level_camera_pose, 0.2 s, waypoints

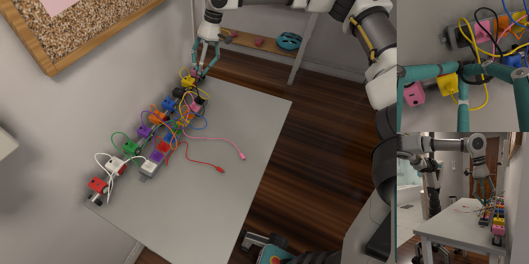R -16 536 719, -24 97 -11, -91 -26 -32, 2, tips 0 -12 198, 3 3 195, -4 3 196. Base. Camera 681, -3 79 62, 100 4 0
R496634430476597489409474468002t500500500i500500500m500500500 B500500500

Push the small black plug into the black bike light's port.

R494631428476597494404475487033t500528488i473483485m527484485
